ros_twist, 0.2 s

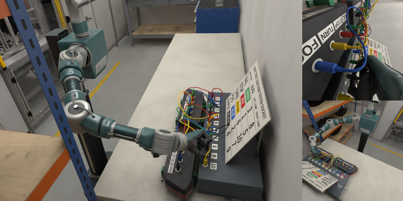R 710 -361 104, 78 -2 -62, 8 99 7, 1, tips 16 35 106, 19 57 107, 6 45 63, -10 43 56, -22 42 51. Base. Camera 731 -1021 788, -28 79 -55, 96 27 -10

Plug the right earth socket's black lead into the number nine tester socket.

twist: {linear: {x: -0.002, y: 0.004, z: -0.018}, angular: {x: 0.00, y: 0.00, z: 0.00}}
gripper: {position: 0.000}
thumb: {thumb_x: 0.005, thumb_y: 0.006, thumb_z: 0.001}
index: {index_x: 0.005, index_y: -0.005, index_z: 0.001}
middle: {middle_x: 0.000, middle_y: 0.000, middle_z: 0.000}
ring: {ring_x: 0.000, ring_y: 0.000, ring_z: 0.000}
little: {little_x: 0.000, little_y: 0.000, little_z: 0.000}
cmd_vel: {linear: {x: 0.000, y: 0.000}, angular: {z: 0.00}}
